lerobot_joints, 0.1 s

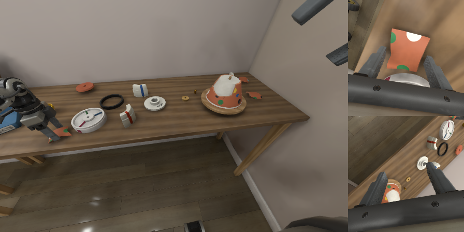R joints 132 74 -67 122 -44 100 -92, 255 -222 404, 31 43 -85, 26 82 51, 71. L joints 67 48 -60 55 -106 93 112, 528 424 26, -4 -7 -100, 95 32 -6, 69. Torso joints 415. Base. Head -10 44. Camera 121 -14 432, 71 -13 -69, -17 -98 0
{"right_j1.pos": 132.0, "right_j2.pos": 74.5, "right_j3.pos": -67.0, "right_j4.pos": 121.8, "right_j5.pos": -44.1, "right_j6.pos": 100.2, "right_j7.pos": -92.0, "right_grip.pos": 65, "left_j1.pos": 66.7, "left_j2.pos": 48.3, "left_j3.pos": -59.8, "left_j4.pos": 55.3, "left_j5.pos": -105.6, "left_j6.pos": 93.2, "left_j7.pos": 111.8, "left_grip.pos": 63, "t1.pos": 415.2, "forward.pos": 0.0, "left.pos": 0.0, "turn_left.pos": 0.0, "pan.pos": -10.0, "tilt.pos": 44.0}

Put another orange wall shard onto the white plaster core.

{"right_j1.pos": 132.0, "right_j2.pos": 74.5, "right_j3.pos": -67.0, "right_j4.pos": 121.7, "right_j5.pos": -44.1, "right_j6.pos": 100.2, "right_j7.pos": -92.0, "right_grip.pos": 65, "left_j1.pos": 66.7, "left_j2.pos": 48.3, "left_j3.pos": -59.8, "left_j4.pos": 55.2, "left_j5.pos": -105.6, "left_j6.pos": 93.2, "left_j7.pos": 111.7, "left_grip.pos": 59, "t1.pos": 415.2, "forward.pos": 0.1, "left.pos": -0.1, "turn_left.pos": 0.0, "pan.pos": -10.0, "tilt.pos": 43.9}
